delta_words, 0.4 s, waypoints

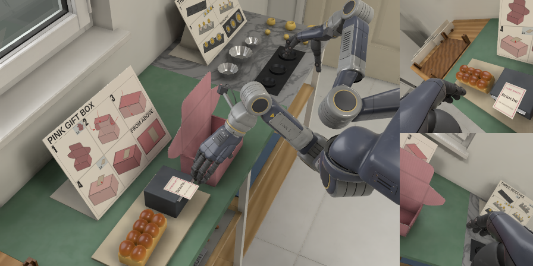R 321 884 1324, -10 99 -1, -78 -7 62, 96, tips 15 -12 123, 21 106 124, 4 106 125, -13 107 122, -28 104 102. L 35 982 965, -1 99 14, 83 -7 55, 96, tips 15 12 123, 21 -106 124, 4 -106 125, -13 -107 122, -28 -104 102. Camera 1212, 0 67 74, 100 0 0

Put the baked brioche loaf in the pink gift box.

R left 23 down 25 away 6 tipaway 4 ccw 7 tipleft 9 close 24t500518502i500483502m500485500r500485500l501489505 L left 27 down 15 near 21 tipnear 2 cw 9 tipleft 6
